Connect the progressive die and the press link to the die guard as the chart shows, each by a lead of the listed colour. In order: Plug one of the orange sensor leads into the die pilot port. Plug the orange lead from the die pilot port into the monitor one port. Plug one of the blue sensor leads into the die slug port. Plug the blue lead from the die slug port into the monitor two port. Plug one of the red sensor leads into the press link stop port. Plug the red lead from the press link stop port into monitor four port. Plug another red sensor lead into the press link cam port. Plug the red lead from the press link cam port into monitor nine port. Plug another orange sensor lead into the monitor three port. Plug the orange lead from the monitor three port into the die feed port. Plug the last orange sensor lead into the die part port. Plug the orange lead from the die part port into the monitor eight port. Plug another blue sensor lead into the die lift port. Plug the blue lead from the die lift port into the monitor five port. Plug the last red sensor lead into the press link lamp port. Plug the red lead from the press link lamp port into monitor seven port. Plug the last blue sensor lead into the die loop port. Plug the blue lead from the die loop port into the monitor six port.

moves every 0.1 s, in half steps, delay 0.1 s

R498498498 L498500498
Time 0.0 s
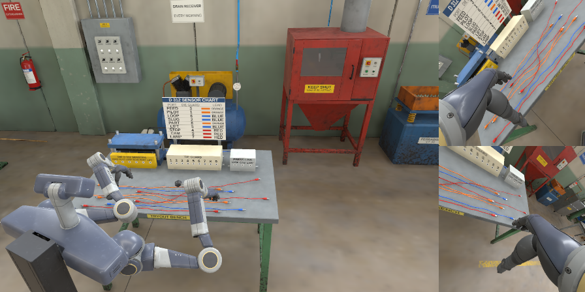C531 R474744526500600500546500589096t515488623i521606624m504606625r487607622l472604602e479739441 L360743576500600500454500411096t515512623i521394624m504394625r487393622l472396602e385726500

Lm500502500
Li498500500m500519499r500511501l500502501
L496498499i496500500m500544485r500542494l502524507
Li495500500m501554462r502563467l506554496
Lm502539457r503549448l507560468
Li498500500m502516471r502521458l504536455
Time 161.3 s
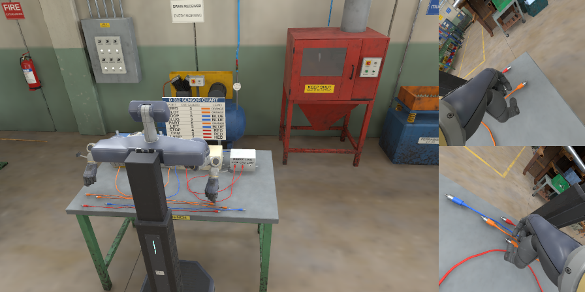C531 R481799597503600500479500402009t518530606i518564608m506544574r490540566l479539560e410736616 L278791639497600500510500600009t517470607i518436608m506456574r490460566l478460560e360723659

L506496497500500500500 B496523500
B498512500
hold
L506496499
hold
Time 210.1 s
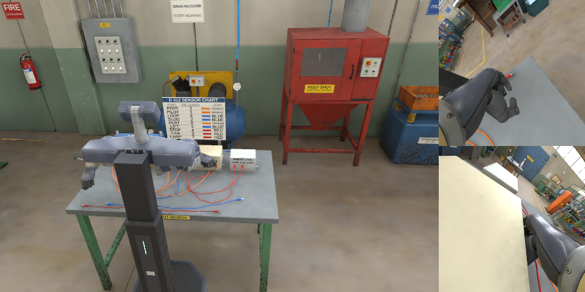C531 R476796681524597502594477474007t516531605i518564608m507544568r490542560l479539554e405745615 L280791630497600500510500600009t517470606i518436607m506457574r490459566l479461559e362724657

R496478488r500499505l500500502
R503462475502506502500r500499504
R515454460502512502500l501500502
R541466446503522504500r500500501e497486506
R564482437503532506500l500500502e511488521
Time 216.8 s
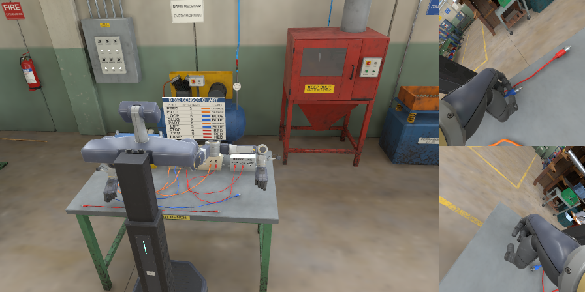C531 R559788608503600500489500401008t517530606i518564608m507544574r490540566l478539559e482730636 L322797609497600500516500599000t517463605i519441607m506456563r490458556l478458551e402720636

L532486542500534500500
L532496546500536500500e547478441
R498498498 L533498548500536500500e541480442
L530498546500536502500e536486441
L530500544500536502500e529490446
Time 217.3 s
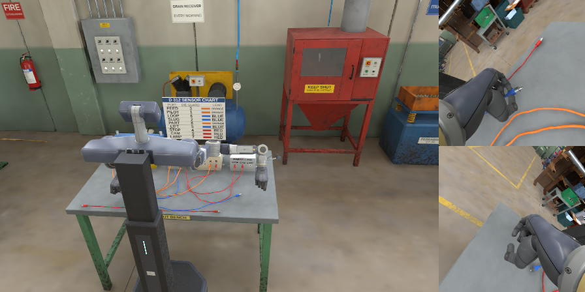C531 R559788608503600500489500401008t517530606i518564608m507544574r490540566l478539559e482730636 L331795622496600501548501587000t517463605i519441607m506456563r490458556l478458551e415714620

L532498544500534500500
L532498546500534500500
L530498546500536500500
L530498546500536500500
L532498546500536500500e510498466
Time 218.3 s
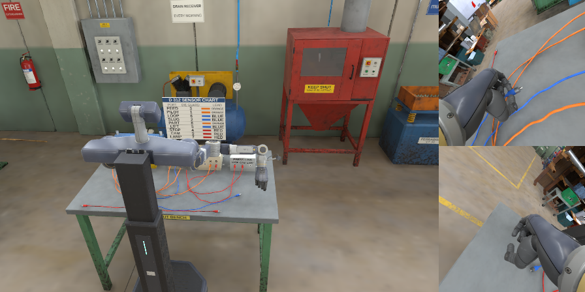C531 R559788608503600500489500401008t517530606i518564608m507544574r490540566l478539559e482730636 L351794649496600502593503537000t517463605i519441607m506456563r490458556l478458551e422713599

L530498544502534500500e504502481
L530498544500534500500e502502488
L530498544500536502500e501500492
L528498543500532502500e503502490
L525498535500528500500
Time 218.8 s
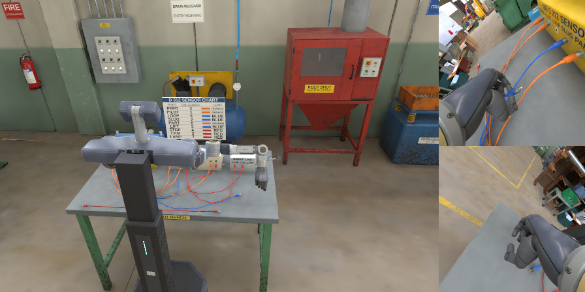C531 R559788608503600500489500401008t517530606i518564608m507544574r490540566l478539559e482730636 L360794662496600504600504505000t517463605i519441607m506456563r490458556l478458551e422714596

L515498522500518500500
L508498513502510500500
L503498506502506500500
hold
L498500498
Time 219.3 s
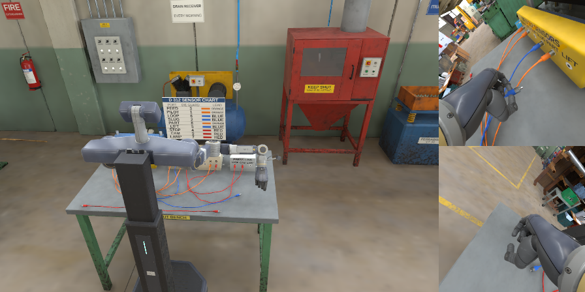C531 R559788608503600500489500401008t517530606i518564608m507544574r490540566l478539559e482730636 L362793666496600505600504494000t517463605i519441607m506456563r490458556l478458551e422714595

hold
hold
L500500512
L502502530
L505504552498500498500e489510552
L505504568498498498500e485510565
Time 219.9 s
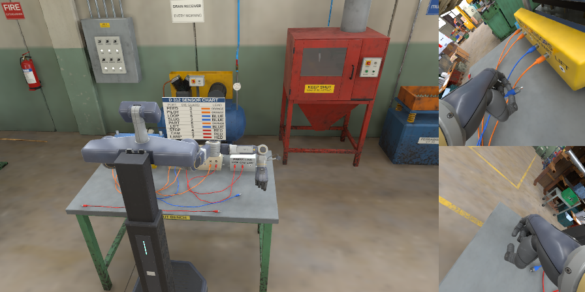C531 R559788608503600500489500401008t517530606i518564608m507544574r490540566l478539559e482730636 L364794672497600504600504494000t517463605i519441607m506456563r490458556l478458551e421716601

L505506568e482514561
L506510560e482516549
L504508544e484510543
L500506532
L501502524
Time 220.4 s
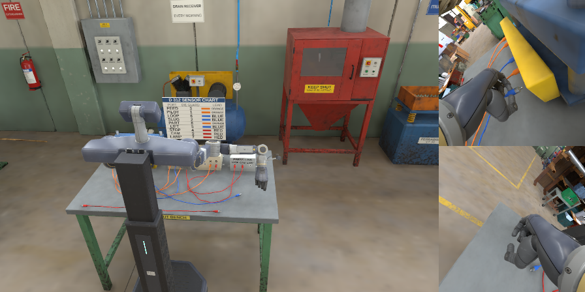C531 R559788608503600500489500401008t517530606i518564608m507544574r490540566l478539559e482730636 L365796688497600503600503495000t517463605i519441607m506456563r490458556l478458551e417719613

L501500520
L500500516
L500500514
L500498514
L502496514
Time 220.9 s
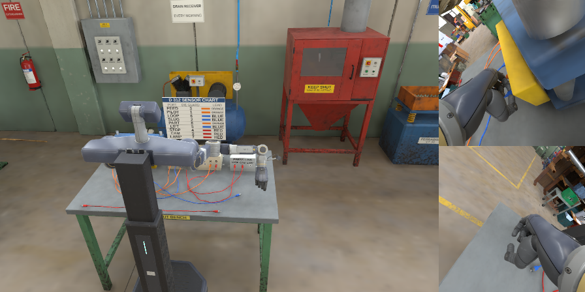C531 R559788608503600500489500401008t517530606i518564608m507544574r490540566l478539559e482730636 L365796692497600503600504496000t516463605i518441607m506456563r490458556l478458551e415720617

L504496518
L505498520
L505498522
L507498523
L507498519
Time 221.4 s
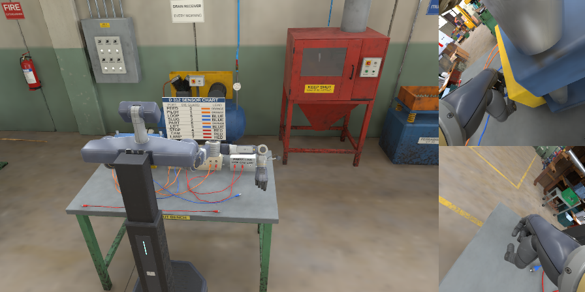C531 R559788608503600500489500401008t517530606i518564608m507544574r490540566l478539559e482730636 L366796694496600503600504496000t514462604i518441608m506456563r490458556l478458551e414721619

hold
hold
hold
L502498500500502500500e502494500
L498500488500500500500t505488494i503515492m500499499r500499500e507494489
L498500488t501496498i501505498m500499500e505496491
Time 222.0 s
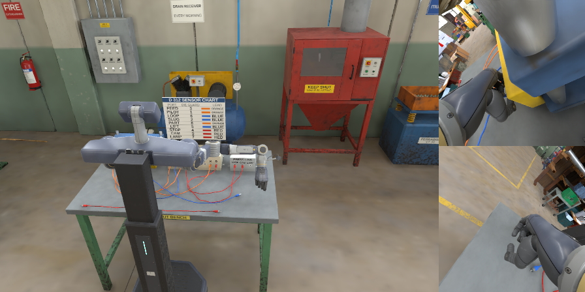C531 R559788608503600500489500401008t517530606i518564608m507544574r490540566l478539559e482730636 L366796694496600503600504496000t515462604i518441608m506456563r490458556l478458551e414720618

Lt498500500i499500500m500501500r500501500e502498498
Lt498502501i499498500m500501501r500501500
Lt499503500i500497500
Lt499503500
Li500498499
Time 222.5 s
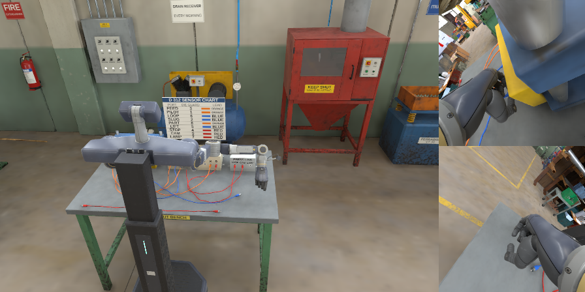C531 R559788608503600500489500401008t517530606i518564608m507544574r490540566l478539559e482730636 L366796693496600503600504497004t514466605i518437608m506456564r491458556l478458551e415720618

Lt501502500m500500502r500501502l500501501
Lt502502501m500500506r500501506l501503503
Lt503502501m500500506r500501504l500501504
L497498496t503502501m500500506r500500503l500501503
L497488492m500500505r499500502l500499504
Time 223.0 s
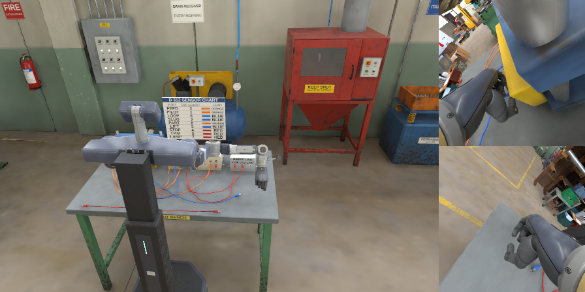C531 R559788608503600500489500401008t517530606i518564608m507544574r490540566l478539559e482730636 L366796693496600503600504497008t516469606i518436608m506456570r491459561l478460554e415720618

L496474486
L481460476500494500500t500501500r500500502l500500502
L463454467500486500500r500500502e507468493
L434466459502476500500r500500502l500501501e499476508
R496498499 L411484456500468500500r500500502e489488526
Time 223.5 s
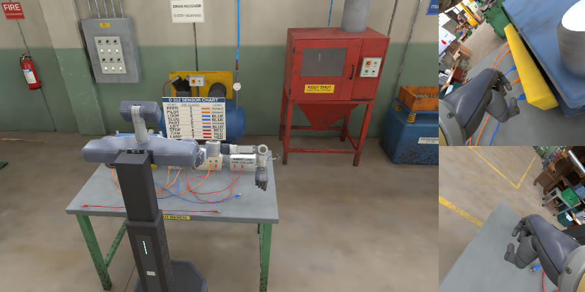C531 R559788608503600500489500401008t517530606i518564608m507544574r490540566l478539559e482730636 L362788688496600503600504502009t517470606i518436608m506456574r490460564l478460558e417715615

R486498498500498500500 L401492455500464498500r500500502e483494537
R473498498500496500500 L399494455500464498500l501500501e478496543
R451500499500492500500 L399494455500464500500e470502550
R431500497500490500500 L399496455500462500500e465500555
R415498497500488500500 L399498457502462500500l500501501e454502563
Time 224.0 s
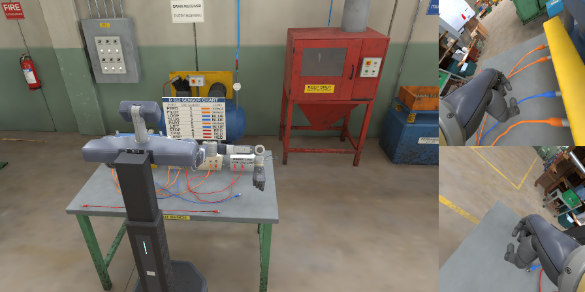C531 R552788608503600500493500400008t517530606i518564608m507544574r490540566l478539559e470732640 L333785675496600502593503538010t517470606i518436608m506456574r490460566l479460559e410713629

R403500497500486500500e395514512 L400500459502464500500e448506564
R398502496500484500500e389514503 L400500459500464500500e440508565
R400504495498484500500e388514493 L400502459500462500500e430510564
R400506495498484502500e389512483 L400502459500462500500e422510563
R400510495500484502500e389510473 L402502459500464500500e413510560
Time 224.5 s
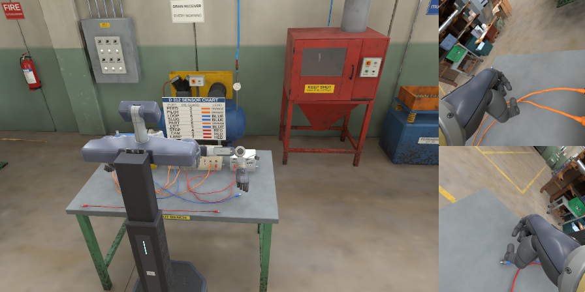C531 R528789607503600500506500400008t517530606i518564608m507544574r490540566l478539559e446736640 L308786665496600502576502565010t517470606i518436608m506456574r490460566l478461560e396714643

R402512495500486500500e390508462 L402502461502464500500e407510555
R403514497500486500500e391504454 L402502461502464500500e400510548
R401516497500484502500e393500444 L402502459500464500500e392510539
R403518497498484502500e398494433 L402502459500464500500e385510532
R405520497498486502500e405488426 L402500461502464500500e380510522
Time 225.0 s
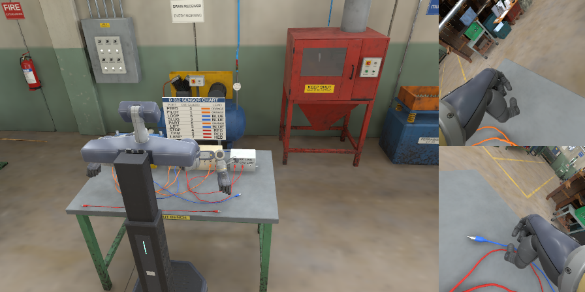C531 R498793607503600501523500403008t517530606i518564608m507544574r490540566l478539559e408737624 L278787653497600500545501589010t517470606i518436608m506456574r490460566l478461560e363716659

R407522496500486502500e412484419 L404500461502464500500e378510510
R417520497500486502500e427482421 L412502463502466500500e385508501
R431516497500488502500e444480433 L425500468502472500500e400506493
R453512498500492502500 L450498476500480500500e426506490
R475508497 L472498486500488502500e455504492
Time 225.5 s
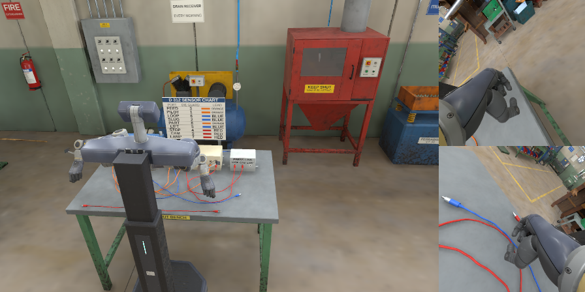C531 R475798606503600501535500406008t517530606i518564608m507544574r490540566l478539559e390733604 L253788643498600500515500599010t517470606i518436608m506456574r490460566l478461560e334718658

R492504499 L489498493500494502500
R498502500 L499498496
R500500498500498500500
R500500498
hold
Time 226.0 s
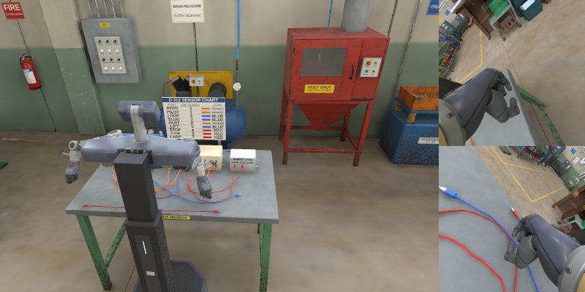C531 R472799606503600501536500407008t517530606i518564608m507544574r490540566l478539559e389732603 L251788642497600500511500599010t517470606i518436608m506456574r490460566l478461560e332718658

hold
R502500498
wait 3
R504500497 L504496499
hold
R504500497
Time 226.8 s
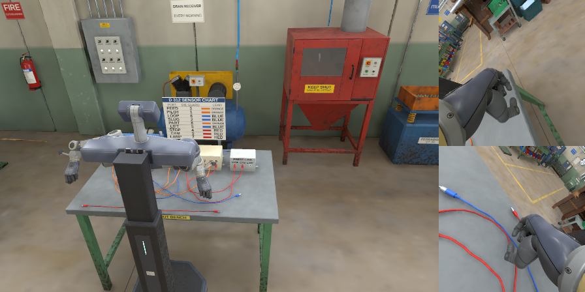C531 R472799606503600501537500407008t517530606i518564608m507544574r490540566l478539559e389732603 L251787643497600500511500599010t517470606i518436608m506456574r490460566l478461560e332718658

hold
hold
hold
B501496500
B504486500
B508472500
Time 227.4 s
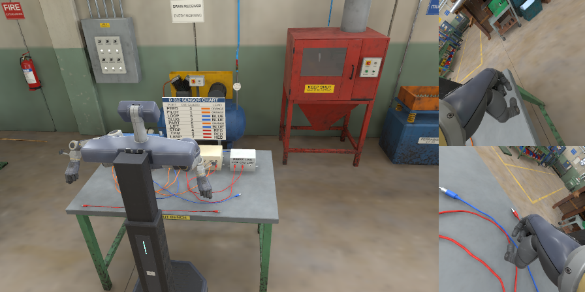C531 R474798606503600501537500407008t517530606i518564608m507544574r490540566l478539559e392732603 L253788643498600500511500599010t517470606i518436608m506456574r490460566l478461560e335718658

B511459500
B513451500
B515447500
B515448500
R494498497 B513454501
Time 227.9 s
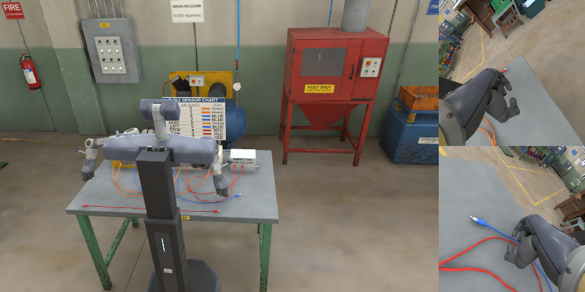C531 R503799610502600501537500407008t517530606i518564608m507544574r490540566l478539559e419732607 L282787647497600500511500599010t517470606i518436608m506456574r490460566l478461560e362718662

B509465501
B506478500
B502491499
hold
hold
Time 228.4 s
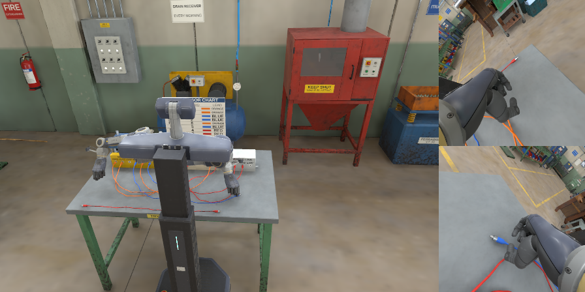C531 R514799611502600501537500407008t517530606i518564608m507544574r490540566l478539559e430732608 L292787648497600500511500599010t517470606i518436608m506456574r490460566l478461560e373718663

hold
hold
hold
hold
hold
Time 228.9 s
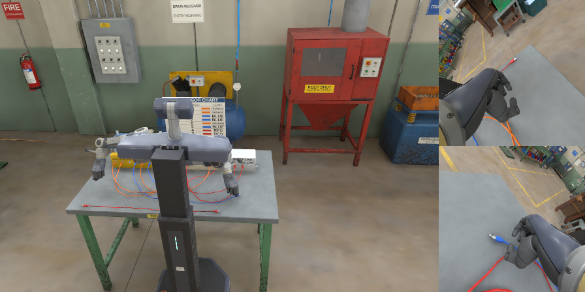C531 R513799611503600501537500407008t517530606i518564608m507544574r490540566l478539559e430732608 L292787648497600500511500599010t517470606i518436608m506456574r490460566l478461560e373718663

hold
R510494499
R524490501
R545480504
R561472506
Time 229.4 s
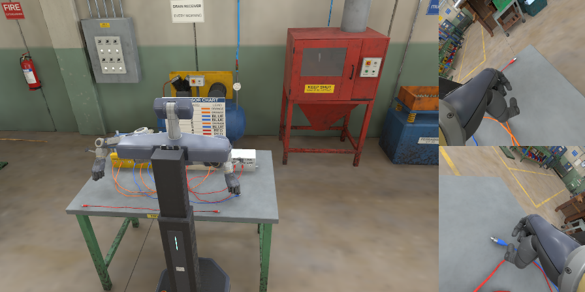C531 R518796612503600501537500407008t517530606i518564608m507544574r490540566l478539559e433734613 L292787648497600500511500599010t517470606i518436608m506456574r490460566l478461560e373718663

R578472508
R590476510e571514575
R594496511e580516572
R592516512e582524557
R584528509e576526540
